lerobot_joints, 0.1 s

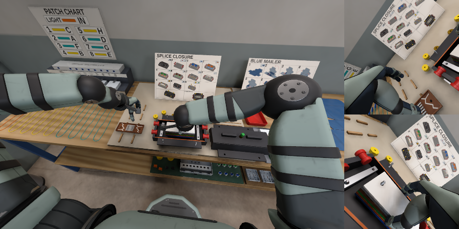R joints 122 2 61 109 64 13 15, 481 0 79, 0 -1 -100, 100 -1 0, 55, tips 12 5 104, 20 72 105, 5 72 105, -8 36 47. L joints 150 43 40 125 53 4 -17, 483 223 171, 1 0 -100, -100 0 -1, 69, tips 13 1 104, 20 -80 105, 6 -80 105, -9 -34 55. Torso joints 672. Base. Head 6 49. Camera 132 10 583, 65 7 -75, 10 -99 0
{"right_j1.pos": 122.3, "right_j2.pos": 2.5, "right_j3.pos": 61.3, "right_j4.pos": 109.1, "right_j5.pos": 64.4, "right_j6.pos": 13.3, "right_j7.pos": 14.9, "right_grip.pos": 68, "right_thumb_x.pos": 12.5, "right_thumb_y.pos": 5.2, "right_thumb_z.pos": 104.5, "right_index_x.pos": 19.5, "right_index_y.pos": 72.4, "right_index_z.pos": 105.2, "right_middle_x.pos": 5.2, "right_middle_y.pos": 72.4, "right_middle_z.pos": 105.3, "right_ring_x.pos": -8.2, "right_ring_y.pos": 35.8, "right_ring_z.pos": 46.8, "left_j1.pos": 150.3, "left_j2.pos": 42.6, "left_j3.pos": 40.1, "left_j4.pos": 124.6, "left_j5.pos": 52.8, "left_j6.pos": 4.1, "left_j7.pos": -17.0, "left_grip.pos": 85, "left_thumb_x.pos": 12.7, "left_thumb_y.pos": 1.4, "left_thumb_z.pos": 104.3, "left_index_x.pos": 19.9, "left_index_y.pos": -79.9, "left_index_z.pos": 105.3, "left_middle_x.pos": 5.6, "left_middle_y.pos": -80.2, "left_middle_z.pos": 105.3, "left_ring_x.pos": -8.8, "left_ring_y.pos": -34.0, "left_ring_z.pos": 55.4, "t1.pos": 672.3, "forward.pos": 0.0, "left.pos": 0.0, "turn_left.pos": 0.0, "pan.pos": 5.9, "tilt.pos": 48.8}

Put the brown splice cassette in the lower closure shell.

{"right_j1.pos": 122.3, "right_j2.pos": 2.5, "right_j3.pos": 61.3, "right_j4.pos": 109.2, "right_j5.pos": 64.4, "right_j6.pos": 13.4, "right_j7.pos": 14.9, "right_grip.pos": 72, "right_thumb_x.pos": 12.4, "right_thumb_y.pos": 3.3, "right_thumb_z.pos": 104.4, "right_index_x.pos": 19.5, "right_index_y.pos": 74.1, "right_index_z.pos": 105.1, "right_middle_x.pos": 5.2, "right_middle_y.pos": 74.2, "right_middle_z.pos": 105.2, "right_ring_x.pos": -8.2, "right_ring_y.pos": 35.9, "right_ring_z.pos": 46.8, "left_j1.pos": 150.3, "left_j2.pos": 42.6, "left_j3.pos": 40.1, "left_j4.pos": 124.6, "left_j5.pos": 52.8, "left_j6.pos": 4.1, "left_j7.pos": -17.0, "left_grip.pos": 86, "left_thumb_x.pos": 12.3, "left_thumb_y.pos": 1.8, "left_thumb_z.pos": 104.3, "left_index_x.pos": 19.7, "left_index_y.pos": -79.6, "left_index_z.pos": 105.2, "left_middle_x.pos": 5.6, "left_middle_y.pos": -80.4, "left_middle_z.pos": 105.3, "left_ring_x.pos": -8.8, "left_ring_y.pos": -34.0, "left_ring_z.pos": 55.5, "t1.pos": 672.3, "forward.pos": -0.1, "left.pos": -0.2, "turn_left.pos": 0.0, "pan.pos": 5.9, "tilt.pos": 48.8}
